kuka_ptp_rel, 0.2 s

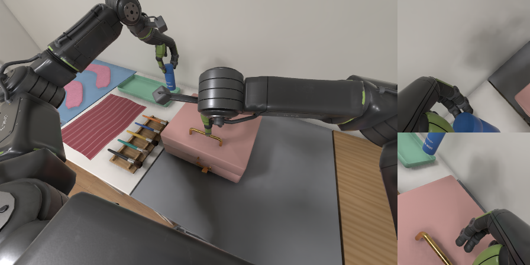R joints 96 5 -83 113 -119 98 -87, 379 96 194, 0 0 -100, 98 21 0, 32, tips 15 23 125, 24 70 126, 6 70 126, -10 40 66, -21 39 60. L joints 85 56 -63 86 78 -77 13, 577 320 234, -2 -1 -100, -97 25 1, 29, tips 15 -23 124, 25 -66 125, 6 -67 125, -10 -43 56, -22 -42 51. Torso joints 351. Base. Head 19 52. Camera 94 28 533, 58 21 -79, 33 -94 0

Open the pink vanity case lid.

R: PTP_REL {A1 -1.19, A2 0.25, A3 -1.65, A4 0.49, A5 -1.66, A6 -0.93, A7 0.66}
R: GRIP(26.0)
R: SET_thumb({thumb_x -0.1, thumb_y 6.7, thumb_z -1.0})
R: SET_index({index_x -0.1, index_y -2.9, index_z -0.6})
R: SET_middle({middle_x 0.0, middle_y -3.7, middle_z -1.1})
R: SET_ring({ring_x 0.0, ring_y 0.0, ring_z -1.0})
R: SET_little({little_x -0.2, little_y 0.0, little_z -1.6})
L: GRIP(14.5)
